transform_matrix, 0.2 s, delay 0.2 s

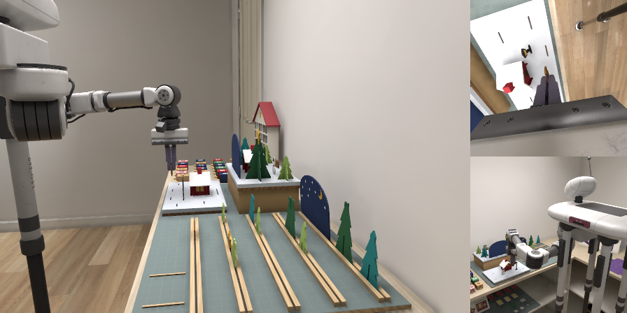R 507 264 124, 0 -1 -100, -100 1 0, 2. Base. Camera 571 -772 334, 13 98 -17, 99 -14 -1
matrix: -0.013 -1.000 0.002 0.507 -1.000 0.013 -0.008 0.264 0.008 -0.002 -1.000 0.124; gripper: 0.002
base: 0.000 0.000 0.000

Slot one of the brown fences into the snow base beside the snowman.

matrix: -0.012 -1.000 0.002 0.503 -1.000 0.012 -0.003 0.316 0.003 -0.002 -1.000 0.088; gripper: 0.000
